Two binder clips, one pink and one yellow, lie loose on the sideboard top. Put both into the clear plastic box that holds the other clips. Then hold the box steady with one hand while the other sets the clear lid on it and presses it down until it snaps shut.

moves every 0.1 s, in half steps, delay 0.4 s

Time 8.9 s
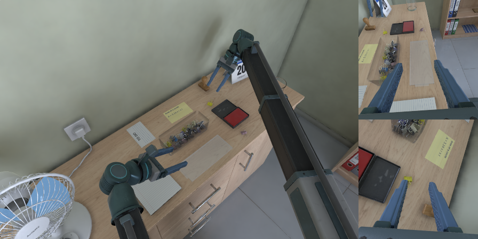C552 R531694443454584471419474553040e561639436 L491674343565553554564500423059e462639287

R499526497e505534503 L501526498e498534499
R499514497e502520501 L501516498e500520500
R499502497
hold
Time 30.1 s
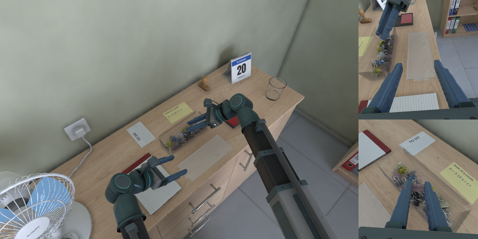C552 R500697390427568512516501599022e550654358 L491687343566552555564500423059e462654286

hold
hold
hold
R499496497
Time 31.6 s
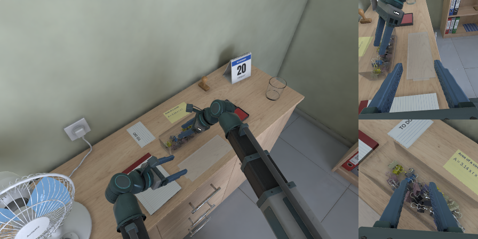C552 R494704390442580518529500596040e538654355 L491687343566552555564500423059e462654286

R533462526511472521500
R535460527511470524500
R539460529511468521500
R540464530509468520500
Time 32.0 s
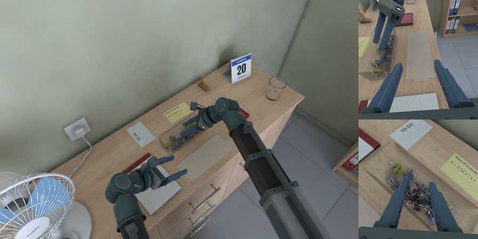C552 R496702392436575516522498597040e543654358 L491687343566552555564500423059e462654286

R542468531508466517500
R542470531508464514500
R542472531508464514500
R543474534508466514500
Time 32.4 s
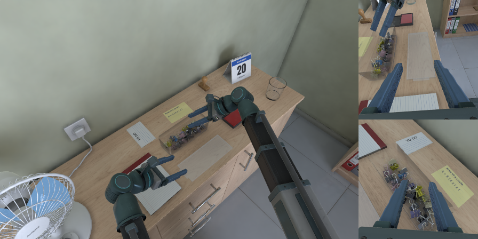C552 R503694397423563506502493600040e555654369 L491687343566552555564500423059e462654286

R544476535507464511500
R545478533507464511500
R542482531506466509500
R533486526505472508500
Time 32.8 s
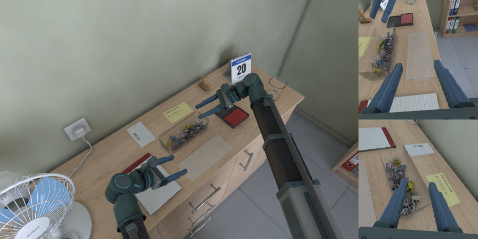C552 R512689405417554489477486596040e566654387 L491687343566552555564500423059e462654286

R523490517504482505500
R511494505503492502500
hold
hold
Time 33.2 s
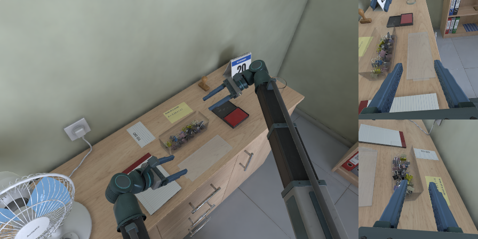C552 R522685412418548470456478587040e573654406 L491687343566552555564500423059e462654286

hold
hold
hold
R498496496
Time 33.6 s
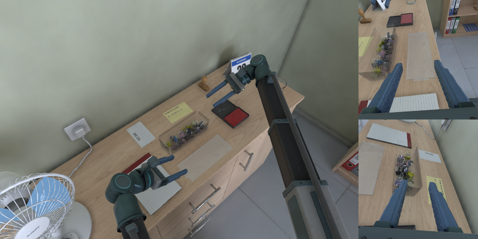C552 R525684414419547464449475582040e575654412 L491687343566552555564500423059e462654286

hold
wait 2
R499498497 L499500497
R499508497e499512502 L499510497e500512500
R499524497e499528502 L499526497e500528500
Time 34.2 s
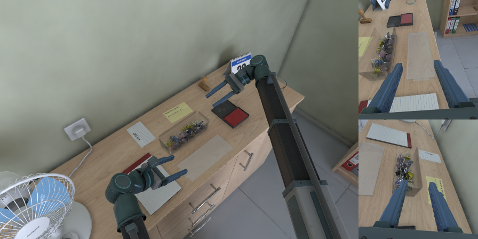C552 R525684414419547464449475582040e575654412 L491687343566552555564500423059e462654286

R501540498e499540502 L501542498e502540501
R501552498e497546501 L501554498e502546504
R499552497e497546501 L501554498e502546504
R499550497499500502500e497546501 L499550497e501546503
R499548497e497546501 L499550497e500546500
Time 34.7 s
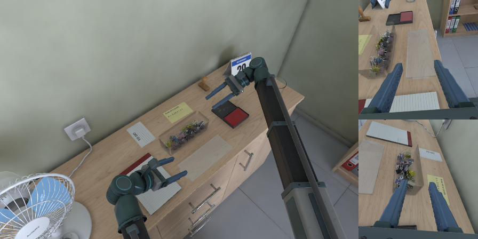C552 R524688414419547464449475582040e574657411 L491691343566552554564500423059e462657286

R501546498e499544502 L499548497e500544500
R499536497e501544503 L499538497e498544499
R499522497e502534504 L499522497e497534498
hold
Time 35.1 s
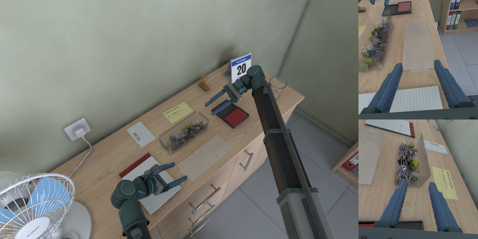C552 R525699414420548464449476582040e574667411 L491702343565553554564500423059e462667287

hold
R501494498
hold
hold
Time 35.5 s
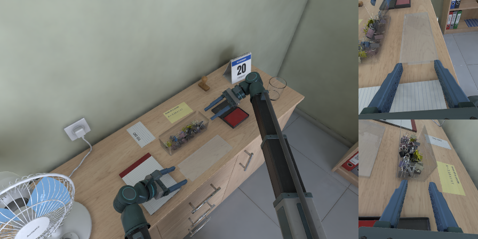C552 R524706414419547464449476583040e574676412 L491709343566552555564500423059e462676286

R499496497500500500540 L503504499498500503500
L503510502497500505500
L507512504496500507500
L510514506494500506500
L514512509494500506500
